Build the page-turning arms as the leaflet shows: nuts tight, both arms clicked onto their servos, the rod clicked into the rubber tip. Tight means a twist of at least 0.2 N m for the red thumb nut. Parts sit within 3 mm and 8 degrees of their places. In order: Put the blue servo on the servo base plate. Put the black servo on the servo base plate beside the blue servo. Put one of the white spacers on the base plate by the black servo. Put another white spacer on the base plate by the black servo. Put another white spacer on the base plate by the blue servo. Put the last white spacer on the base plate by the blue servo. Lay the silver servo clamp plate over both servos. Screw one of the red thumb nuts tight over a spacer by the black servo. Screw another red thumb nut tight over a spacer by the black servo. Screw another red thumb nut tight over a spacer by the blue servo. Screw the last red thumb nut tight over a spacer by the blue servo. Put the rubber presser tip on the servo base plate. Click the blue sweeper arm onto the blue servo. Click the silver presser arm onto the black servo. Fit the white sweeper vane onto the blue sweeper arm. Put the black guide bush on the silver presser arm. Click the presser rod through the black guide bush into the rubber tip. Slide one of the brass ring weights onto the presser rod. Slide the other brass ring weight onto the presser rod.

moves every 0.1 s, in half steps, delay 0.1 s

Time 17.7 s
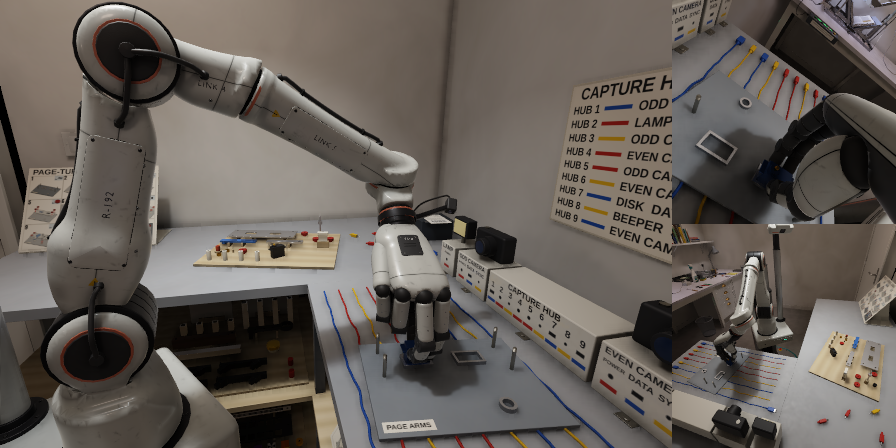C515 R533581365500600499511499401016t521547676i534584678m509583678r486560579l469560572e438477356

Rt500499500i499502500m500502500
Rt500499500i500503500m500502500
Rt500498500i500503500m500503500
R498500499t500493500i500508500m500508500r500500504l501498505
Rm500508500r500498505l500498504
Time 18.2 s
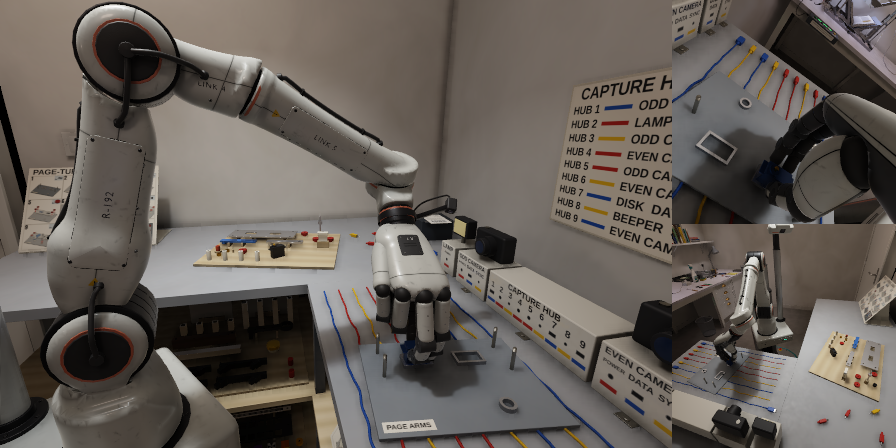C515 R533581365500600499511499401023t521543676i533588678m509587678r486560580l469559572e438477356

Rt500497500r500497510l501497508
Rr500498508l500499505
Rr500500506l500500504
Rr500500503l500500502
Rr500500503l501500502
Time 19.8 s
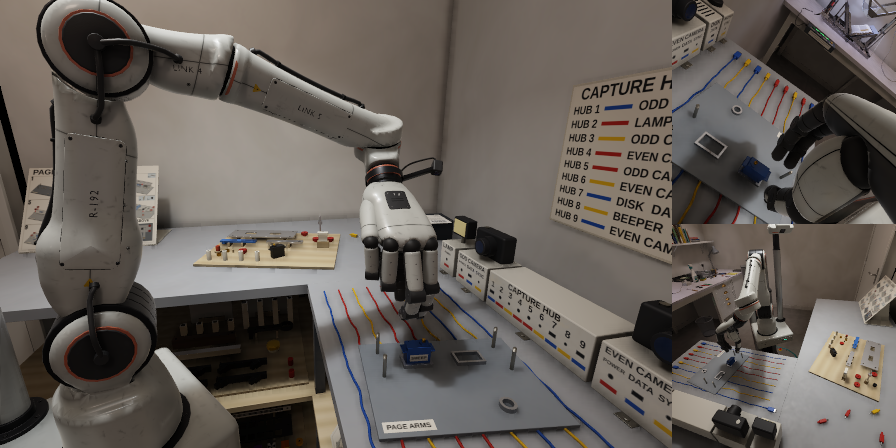C515 R528564373501600499515499401034t521539676i533594678m509594678r486557594l470556584e430476353

R443498585502488501500
R440500586502488501500
R440500586501488503500
R440502586503488504500
R439502588504486502500
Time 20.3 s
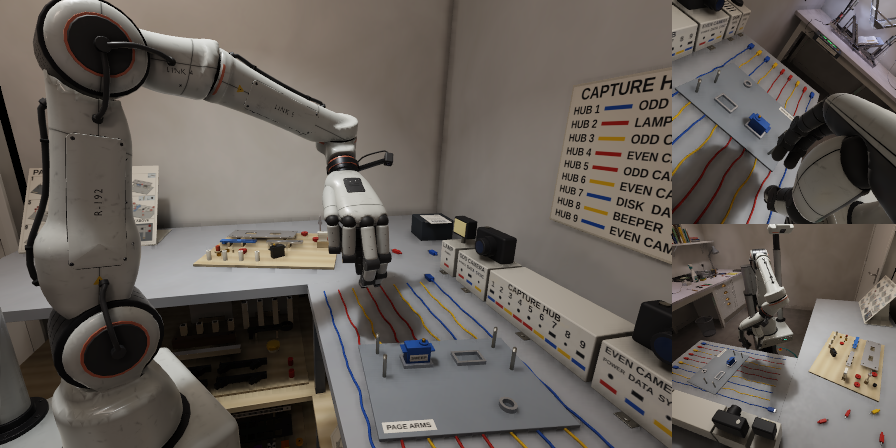C515 R510562399501600498527498404034t521539676i533594678m509594678r486557594l470555584e427476356

R439500588504486502500
R440500586503488504500
R440502586503488504500
R442502587504488502500
R442500587502488501500
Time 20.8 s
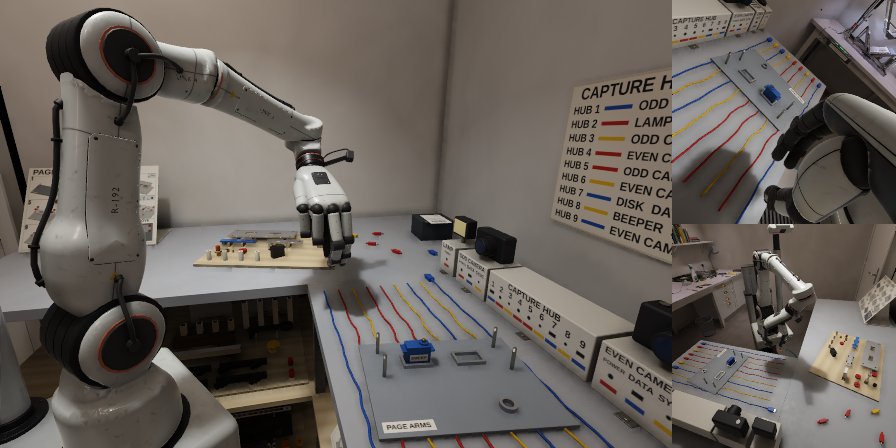C515 R494562423501600499538498408034t521539676i533594678m509594678r486557594l470555584e428477364

R440500586501488503500
R439502588503488504500
R440502586504486502500
R441500584504486502500
R443500585504488502500
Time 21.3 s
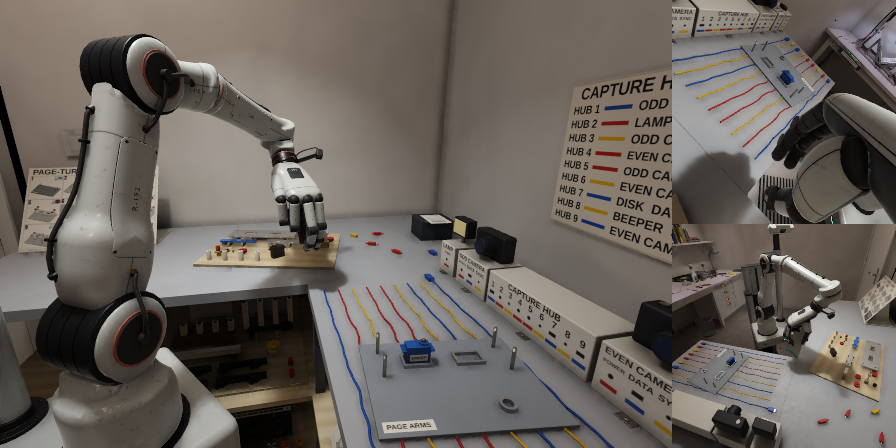C515 R479562444501600499548498412034t521539676i533594678m509594678r486557594l470555584e428480374

R442500587504488502500
R439502588504486502500
R441502584504488502500
R445504582502488501500
R451508574502488501500
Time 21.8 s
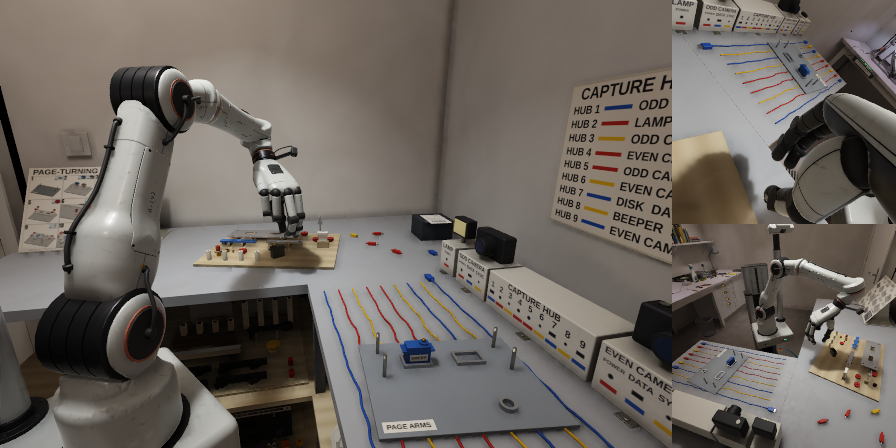C515 R462562468501600499557499418034t521539676i533594678m509594678r486557594l470555584e425486391

R455514567504490502500
R464524553504492502500
R474534538504494502500
R485532521504496502500
R494514508
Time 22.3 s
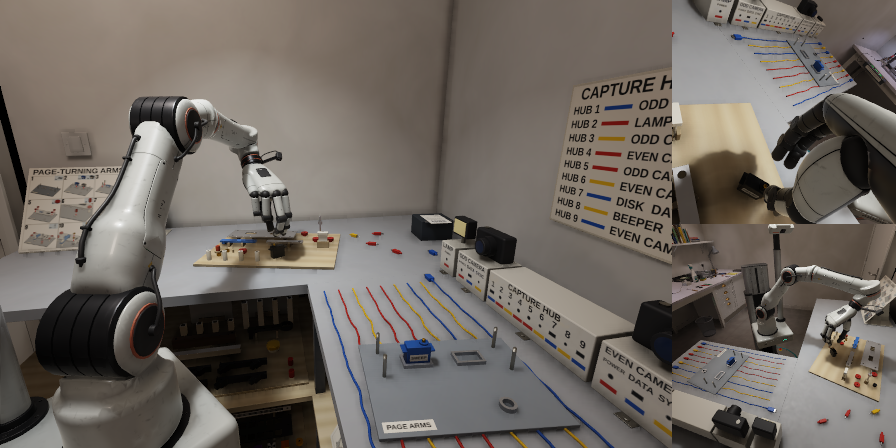C515 R451568485501600499564499423034t521539676i533594678m509594678r486557594l470555584e422495404

hold
R501498498
hold
R499500497500500500500
R501500498
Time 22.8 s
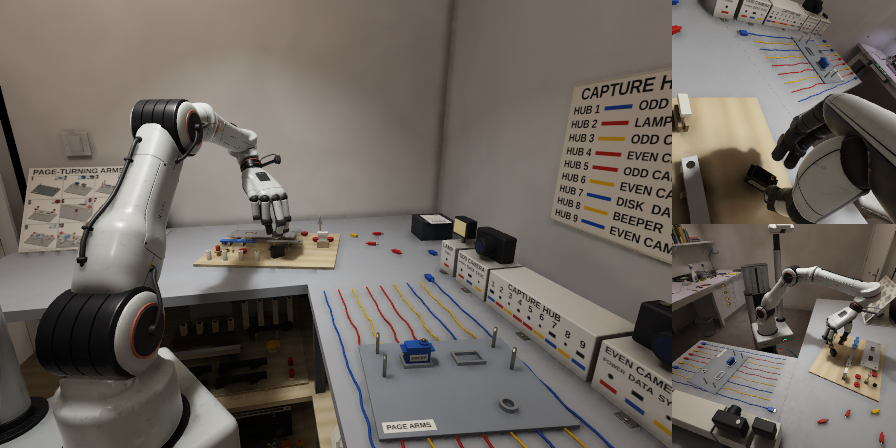C515 R450570486500600500564500423034t521539676i533594678m509594678r486557594l470555584e422496405

R507512499
R513526497
R508534497
R504532497500498500500
R502530496
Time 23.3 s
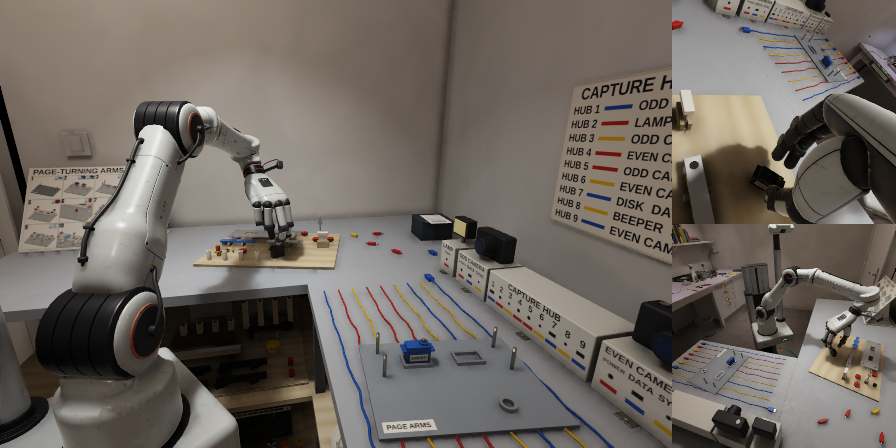C515 R452575486500600500564500423034t521539676i533594678m509594678r486557594l470555584e422497406

R499528497
R499514497
R499502497
hold
hold
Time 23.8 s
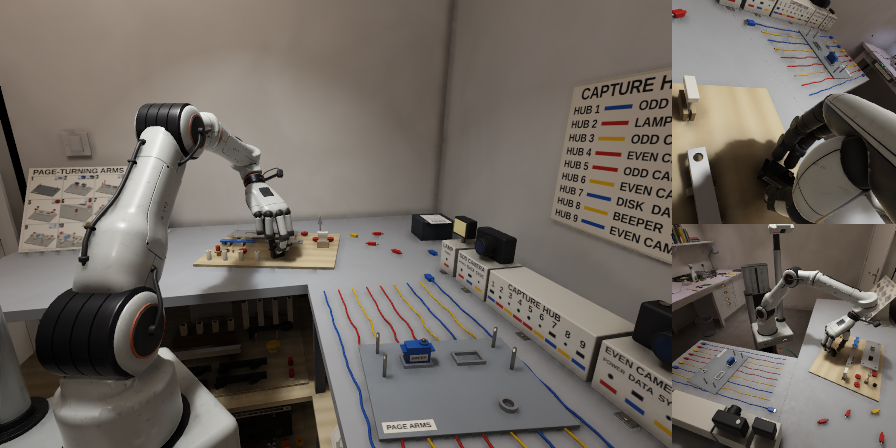C515 R452581486500600500565500424034t521539676i533594678m509594678r486557594l470555584e422497406

hold
hold
R500498496
hold
R502496496
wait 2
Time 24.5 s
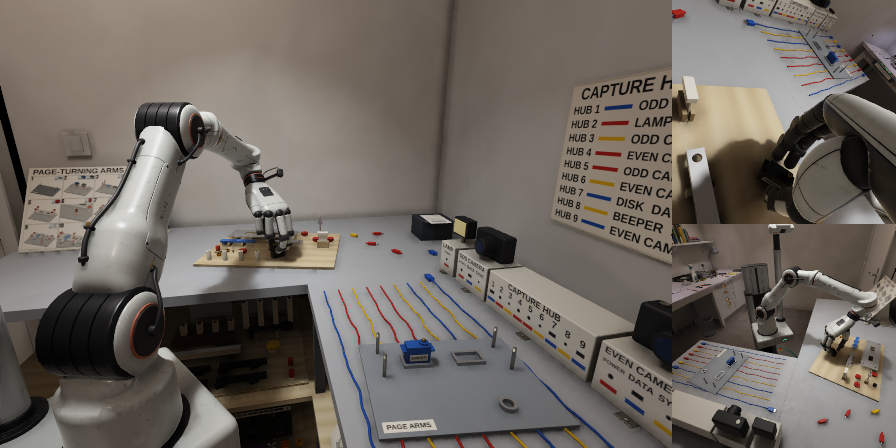C515 R452581486500600500565500424034t521539676i533594678m509594678r486557594l470555584e422497406

hold
Rt500504500i501495500m500495500
hold
Rt500504500i500494500m500495500
Rt500504500i500494500m500495500
Ri500494500m500495500
Rt500503500i500494500m500494500
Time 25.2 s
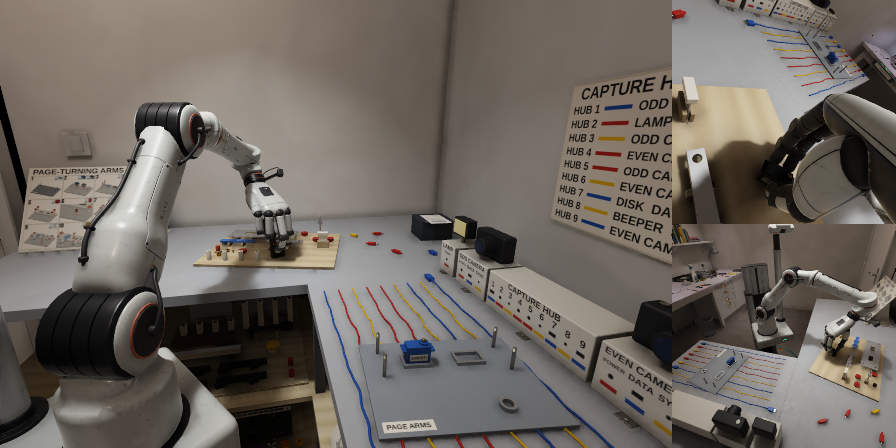C515 R452581486500600500565500424020t521545676i534586678m509586678r486557594l470555584e422497406

Rt500500501i500494500m500494500
Rt500503499i499498499m500498499
R499500497t501512497i499496498m499497498r500501497l501500497
Rt502519494i498494497m499495496r500500496l501501496
Rt502519494i498492497m499493496r500500496
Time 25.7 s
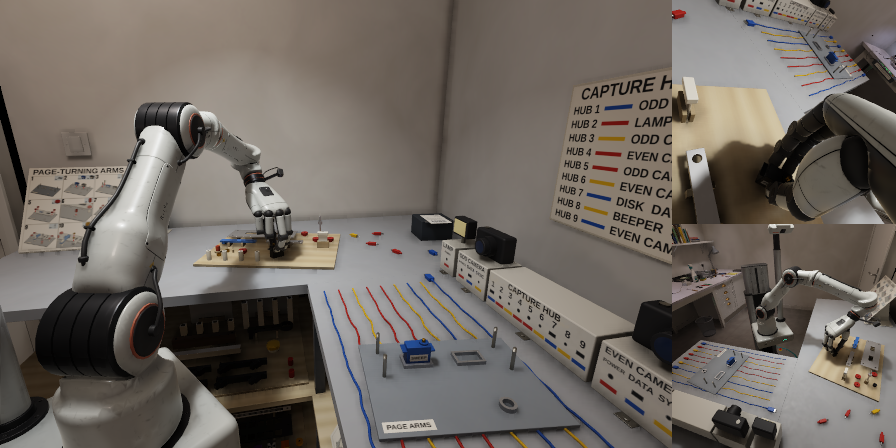C515 R452581486500600500565500424016t521545677i534582678m509583678r486557593l470555584e422497406

Rt502519495i498490497m500491497r500500496l501501496
Rt502518495m500491497r499500496
Rr499500496l500501497
Rm499491496r500501496l500501497
R502484496
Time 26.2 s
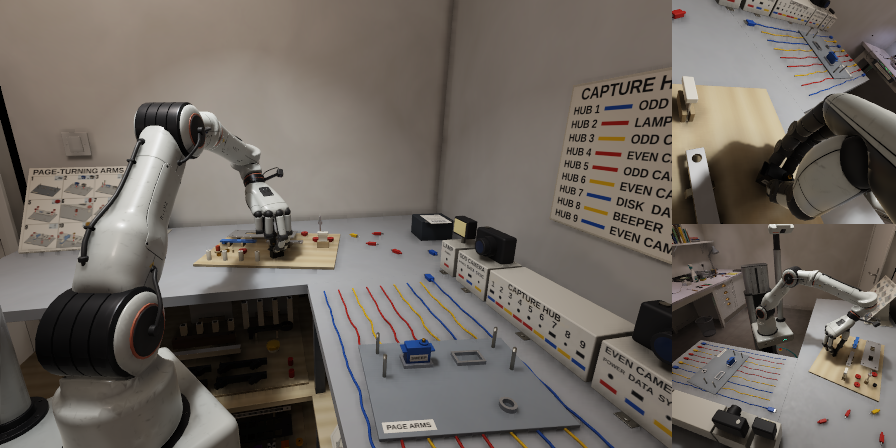C515 R452581486500600500565500424015t521547676i534582678m509583678r486557586l470557578e422497406

R505460491500498500500r500501496l500501497
R515446479500490500500
R532446460500478500500r499501497l500501498
R545458447500470500500
R551472441500466500500r500502498l500501499
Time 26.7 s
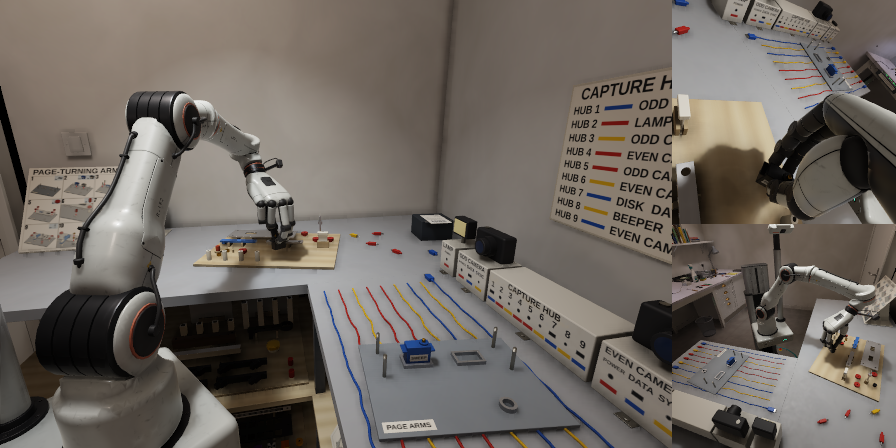C515 R456572482500600500571500430015t521547676i534582678m509583678r486558581l469559573e423491399

R552486439500464500500
R551494436500464500500
R551496436498464499500
R553496437499464497500
R552498439501466498500
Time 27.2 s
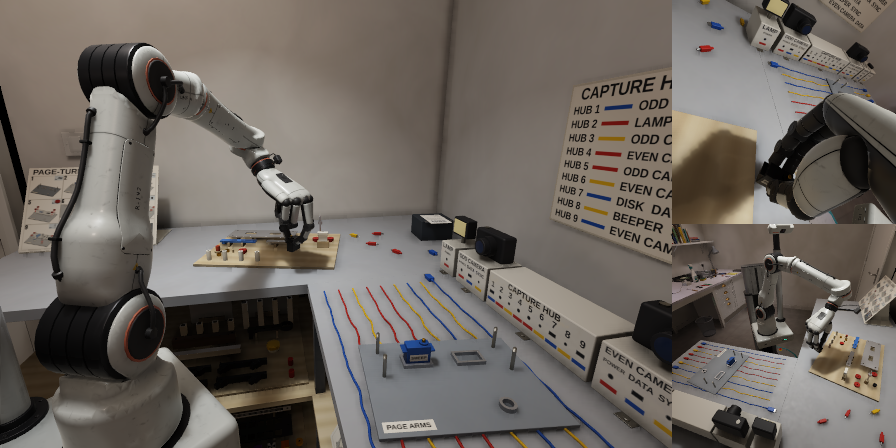C515 R470568466499600500591501458015t521547676i534582678m509583678r486560579l469560572e424479375

R553498437501464498500
R551498436501464498500
R551498436499464497500
R552498439499466497500
R552498439501466498500
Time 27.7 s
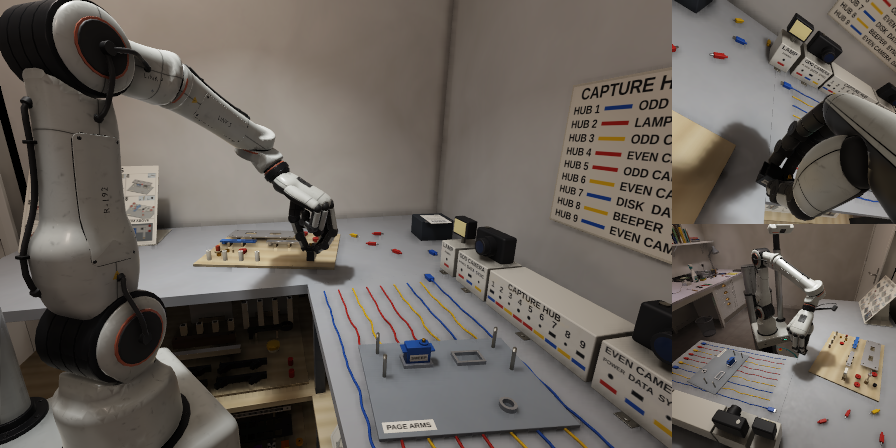C515 R484568449499600499600501491015t521547676i534582678m509583678r486560579l469560572e421475352

R553498437501464498500
R552498439501464498500
R552498439501466498500
R552498439501466498500
R550498442501466498500
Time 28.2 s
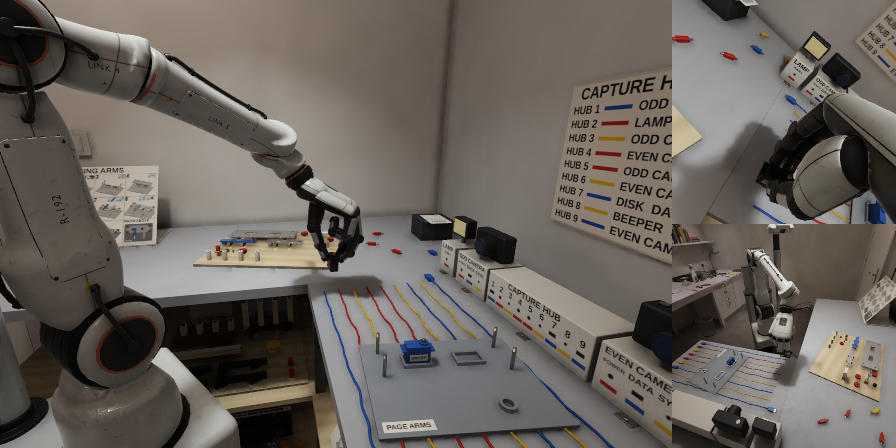C515 R499568433499600499597501525015t521547676i534582678m509583678r486560579l469560572e413476337

R545498447501470498500
R543498450502472496500
R540498453501474498500
R539498455501474498500
R540498457501474498500
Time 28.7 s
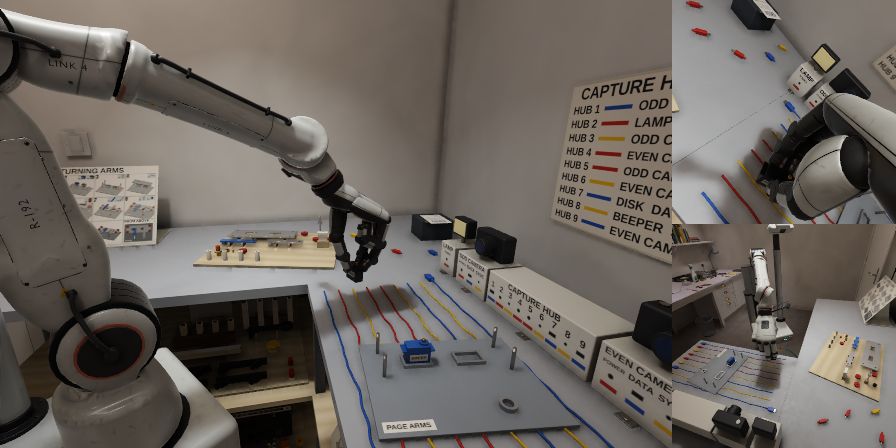C515 R511568419500600499585501552015t521547676i534582678m509583678r486560579l469560572e406476337

R538498457501476498500
R539498455501476498500
R540498453501472498500
R544500449500470500500
R548498446500468500500
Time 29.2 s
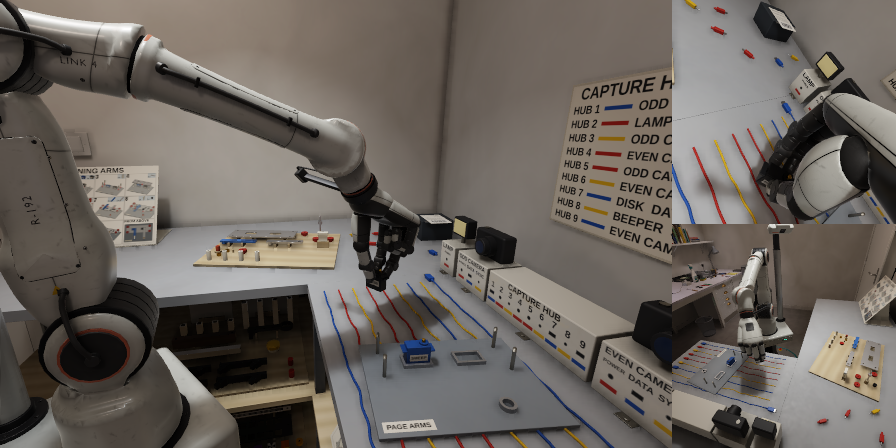C515 R522568407501600500570499572015t521547676i534582678m509583678r486560579l469560572e409475343

R550498442500466500500
R552498441499464497500
R553500440498464499500t501518494r499501500
R551500441500464500500
R551500441500464500500
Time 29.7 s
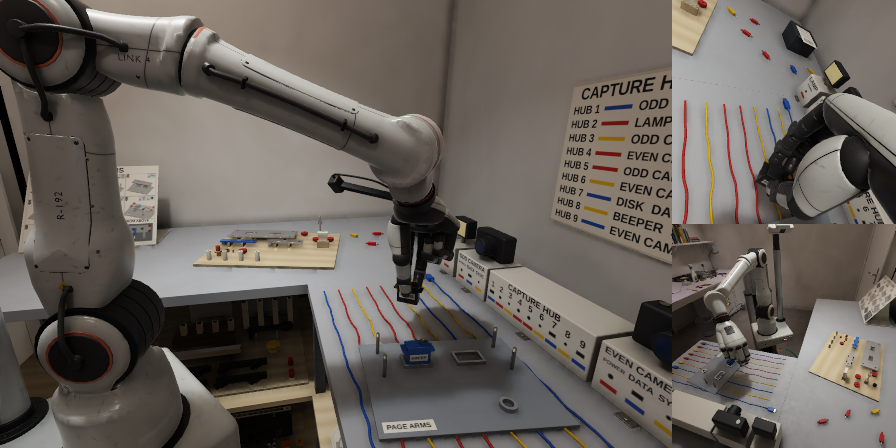C515 R536568391502600500543499591015t521547676i534582678m509583678r486560579l469560572e426475348

R551500441497464501500
R553504440497464501500
R553508440499466502500
R550514442499466502500
R543522448497470501500
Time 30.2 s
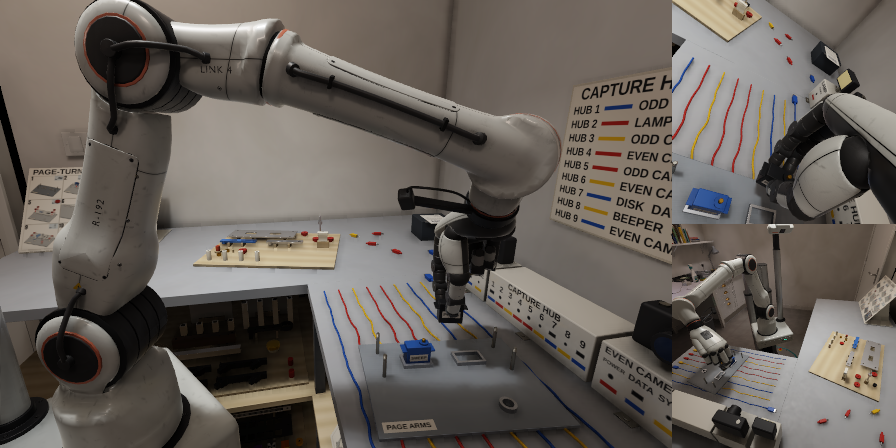C515 R552569373502600502506498600015t521547676i534582678m509583678r485561580l469560572e456482344

R530532464497478501500
R519534476498486499500
R507520490498494499500
hold
hold
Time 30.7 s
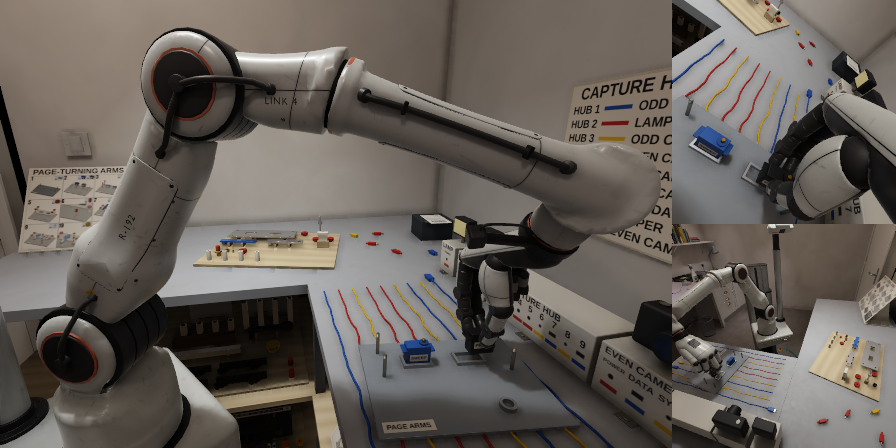C515 R558576366501600502491498600015t521547676i533582678m509583678r485561580l469560572e465488342

hold
hold
hold
R496498503500498500500
hold
hold
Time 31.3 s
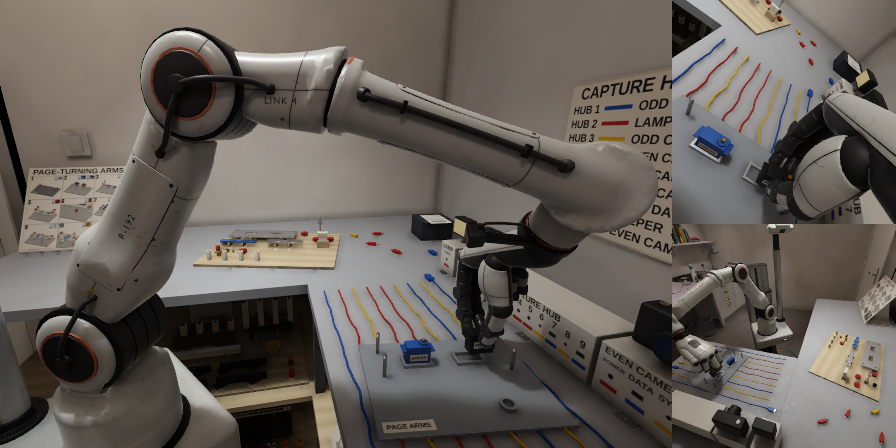C515 R558575366501600501491499600015t521547676i533582678m509583678r485561580l469560572e465487342

R499498502
hold
hold
R494504499502502501500
R487510500502504501500
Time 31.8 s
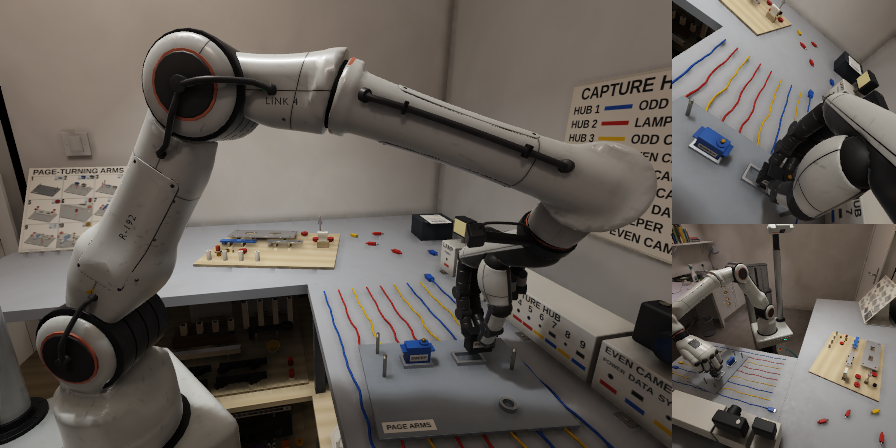C515 R558576366501600501491499600015t521547676i533582678m509583678r485561580l469560572e465487342

R484512501502506501500
R486512502504506502500
R490510502
R496506503
R500504504
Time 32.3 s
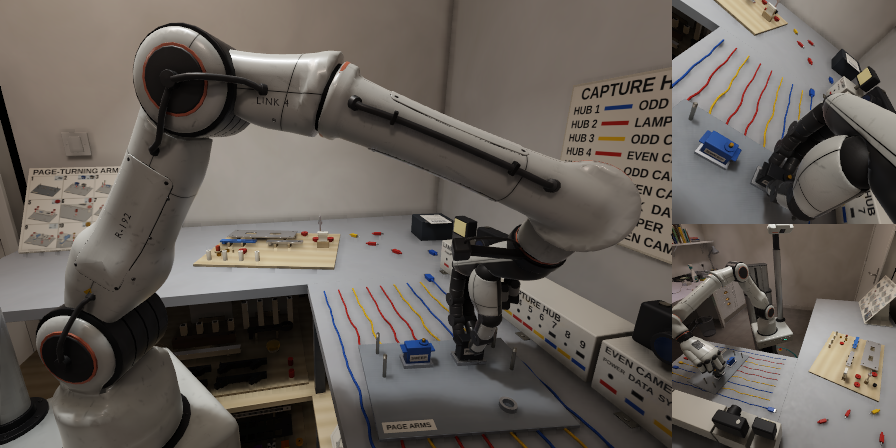C515 R555579367500600503494497600015t521547676i533582678m509583678r485561580l469560572e464487342

R501504503
R499504502
R498508499
hold
R498502499
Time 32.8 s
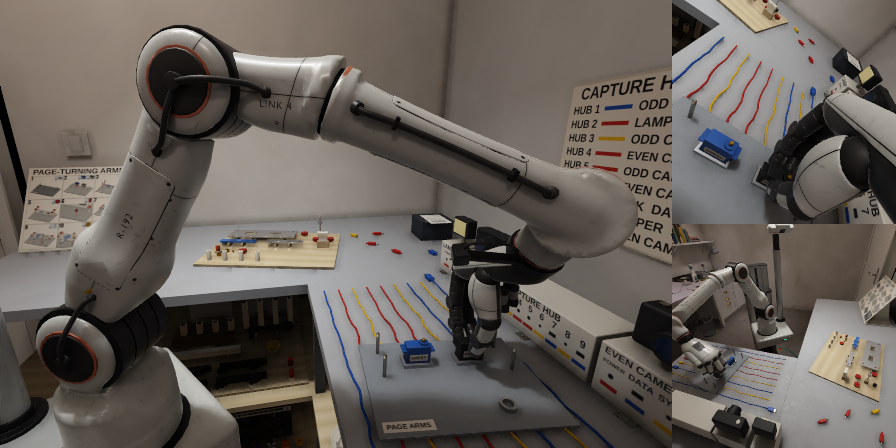C515 R555581367500600503494497600015t521547676i534582678m509583678r485561580l469560572e464487342

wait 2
Rt501511497i499494498m500495498
Rt500502500i500499500m500499500
Rt500499500i500501500m500501500
Rt500499500i500501500m500501500
Rt500499500i500502500m500502500
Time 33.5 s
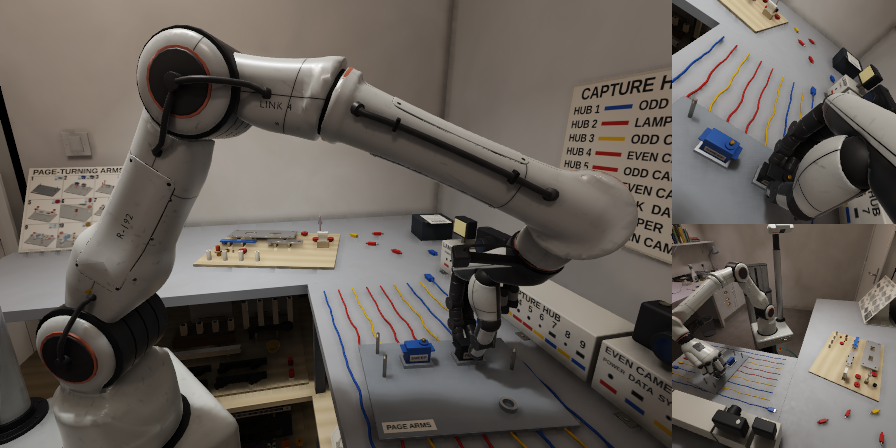C515 R555581367500600503494497600017t521545677i534583679m509584679r485561580l469560572e464487342

Rt500498500i500502500m500503500
Rt500493499i500510499m500509499r500499502l501498503
Rt500493500r501495505l500498504
Rt501497500m500505500r500498508l501497508
R497498501r500499505l501499505
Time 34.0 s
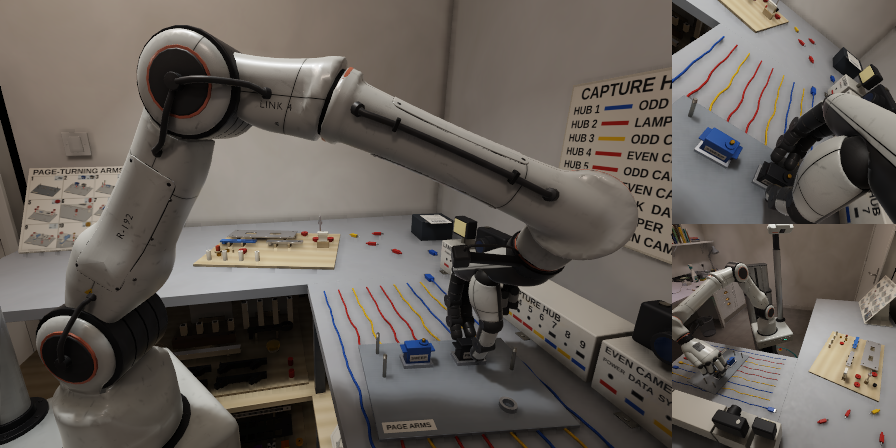C515 R555581367500600503494497600033t521539676i534592678m509593678r486558582l469558575e464487342

Rr500500503l500501504
Rr500500503l500500502
Rr500500503l500500502
Rr500500503
Rr500500503l501499502
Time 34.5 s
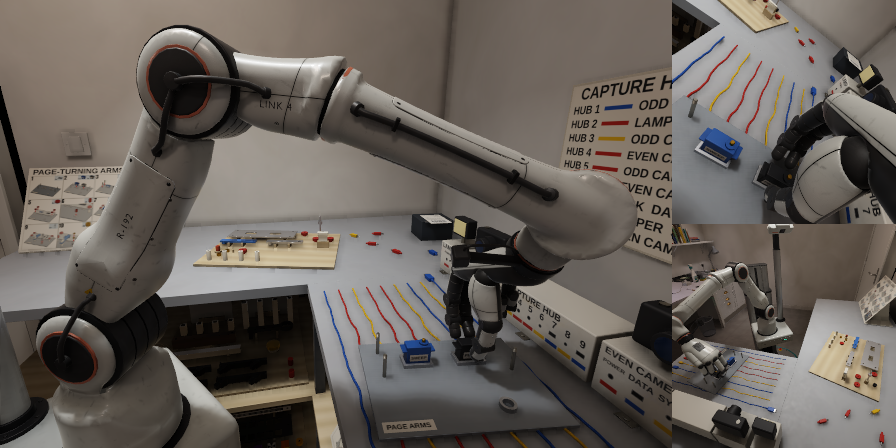C515 R555581367500600503494497600034t521539676i534594678m509594678r486557590l469557582e464487342

R498490499t500503500i500496500m500495500r500500503l501498502
R498470499t500504500l501499502
R495450502i500496500m500495500
R489440508t500503500i500497500m500498500
R475444519500504500500t500504499m500497499r500500499l500500499
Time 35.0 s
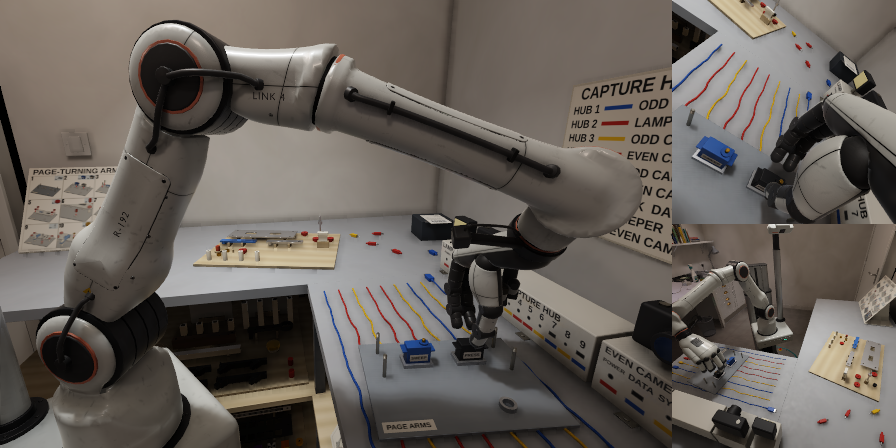C515 R555574367500600503495497600025t522543676i534590678m509589678r486557594l470556585e462486342

R451458534500506500500t500499500i500499500m500500499r499500500l501500500
R431472548500508500500t500501500i500499500m500499500r499500500
R419484557499510502500t501510497i499495498m500495498r500500497l500500498
R414492562499512502500t500499500i500500501m500501500r501500500l500499500
R412498563500512500500t500500501i500499500m500501500l500500501
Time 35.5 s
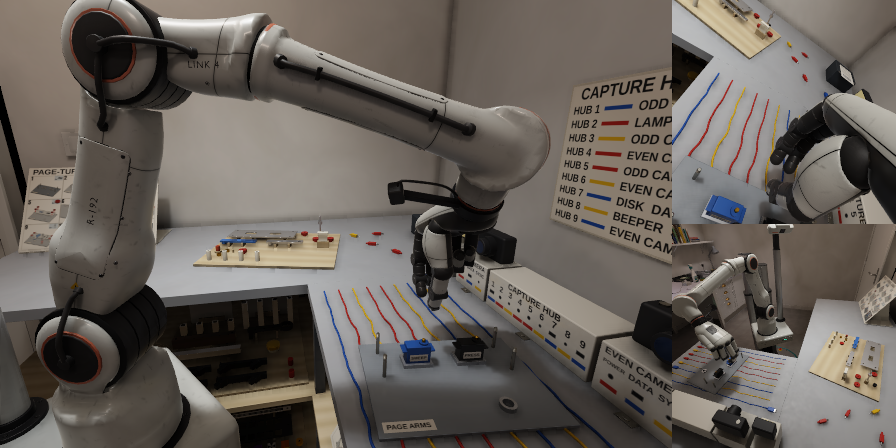C515 R539566379500600503502497600014t522550674i533585677m509584676r486557592l470556583e445478346

R410500562500510500500t500505499i499497499m500498499r500501498l501501498
R410500562502510501500t500497501i500501500m500502501r500500501l501500500
R412498563502512501500t499496501l500500501
R412498563502512501500
R410500562502510501500
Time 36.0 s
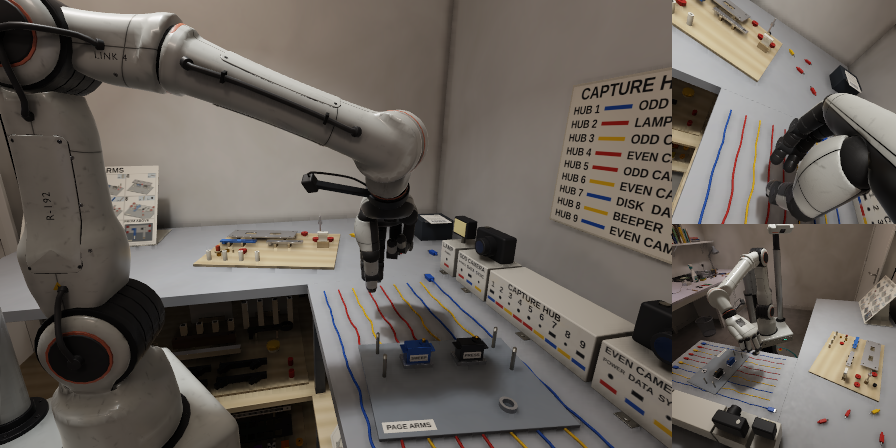C515 R512566398501600502515498599022t521545676i533588678m509588678r486557594l470556584e413475346

R410500562500510500500
R412500563502512501500
R412500563502512501500
R413500561502510501500
R414498562502510501500
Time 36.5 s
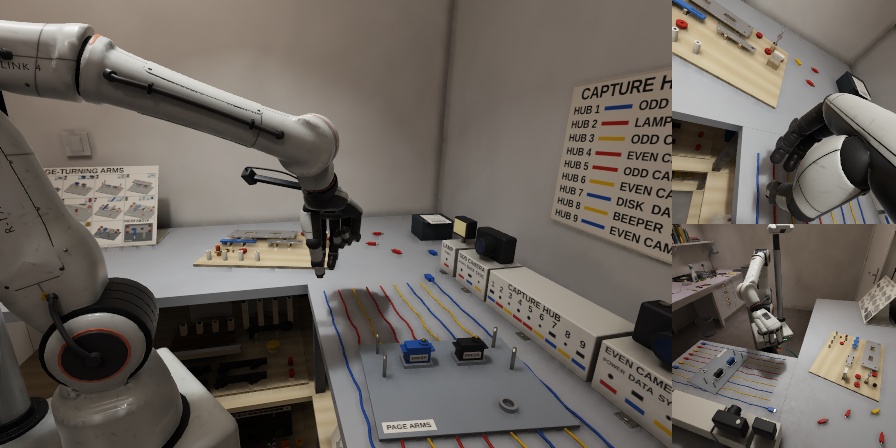C515 R490566414501600501525499597022t521545676i534588678m509589678r486557594l469556585e397478337

R435498548502508501500
R468498524502504501500
hold
hold
hold
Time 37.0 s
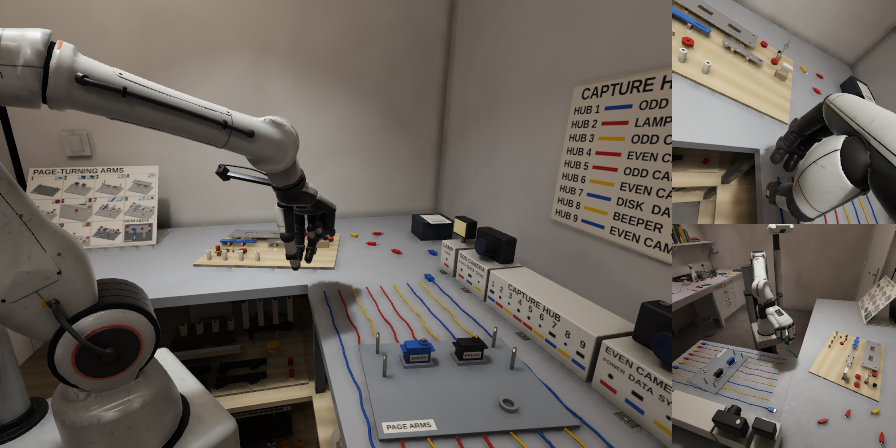C515 R478566422501600501529499596022t521545676i534588678m509589678r486557594l470556585e392482326

hold
hold
R503500499
hold
R503500499
hold
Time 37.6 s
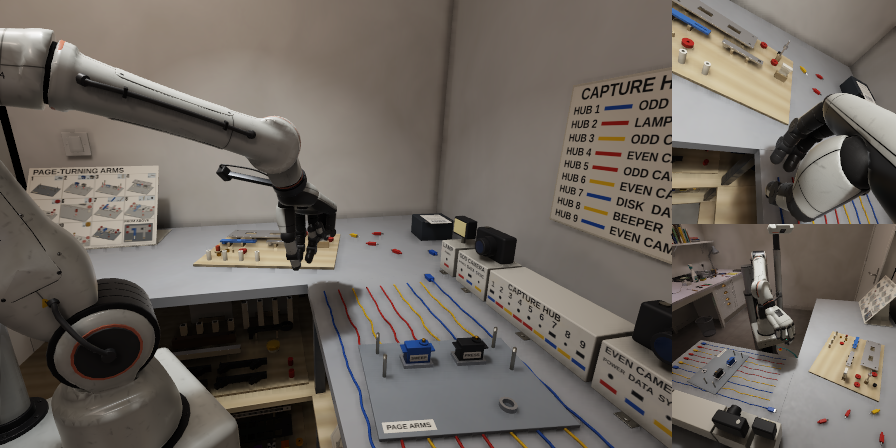C515 R479566422501600501529498596022t521545676i534588678m509589678r486557594l470556585e392481327

hold
R484500544500504500500
R469500587500508500500
R461500603500510500500
R457500602500510500500
R452500599500510500500
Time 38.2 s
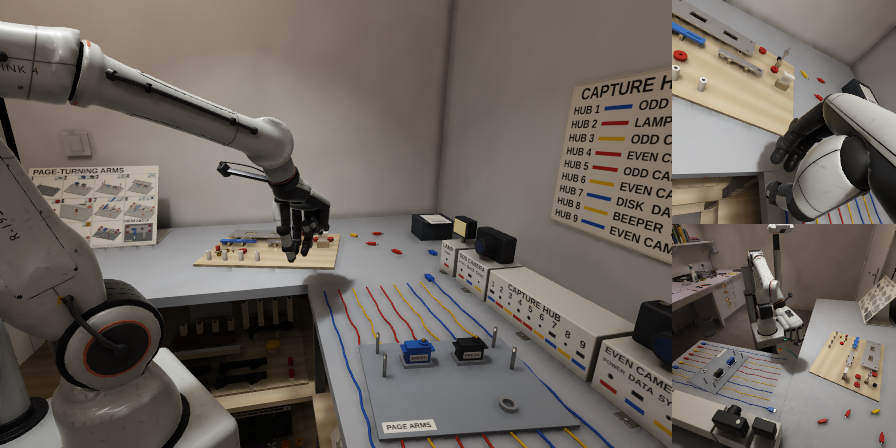C515 R473566437500600500534500594022t521545676i534588678m509589678r486557594l470556585e402479326

R445500598503510499500
R441500593504512500500
R434498590504512502500
R426498583502510501500
R419500575503510499500
